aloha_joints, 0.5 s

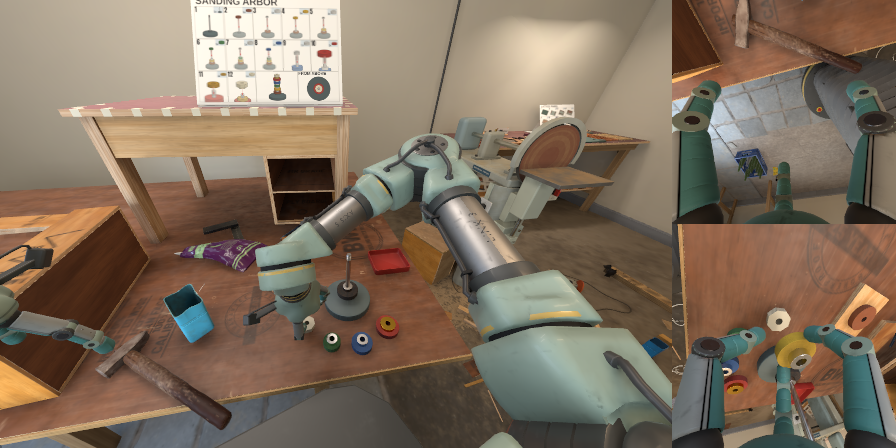R joints 109 23 -111 129 -131 97 -80, 428 -106 851, 31 -14 -94, 86 -37 34, 51, tips 0 -32 147, 30 16 147, -30 16 147. L joints 109 56 -85 118 -117 130 -71, 398 269 985, 0 0 -100, 0 -100 0, 142, tips 0 82 147, 71 -41 147, -71 -41 147. Torso joints 246. Base. Head -25 33. Camera 106 -37 1301, 76 -35 -55, -42 -91 0
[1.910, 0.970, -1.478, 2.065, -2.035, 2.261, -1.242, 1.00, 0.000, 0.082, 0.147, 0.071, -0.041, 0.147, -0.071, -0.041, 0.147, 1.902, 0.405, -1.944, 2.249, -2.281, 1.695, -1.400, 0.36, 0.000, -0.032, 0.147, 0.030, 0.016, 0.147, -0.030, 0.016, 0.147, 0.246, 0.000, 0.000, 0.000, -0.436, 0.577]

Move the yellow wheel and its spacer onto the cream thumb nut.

[1.910, 0.971, -1.478, 2.065, -2.035, 2.261, -1.242, 1.00, 0.000, 0.082, 0.147, 0.071, -0.041, 0.147, -0.071, -0.041, 0.147, 1.839, 0.391, -1.991, 2.248, -2.362, 1.670, -1.351, 0.25, 0.000, -0.032, 0.147, 0.019, 0.015, 0.145, -0.019, 0.014, 0.145, 0.246, 0.000, 0.000, 0.000, -0.436, 0.577]
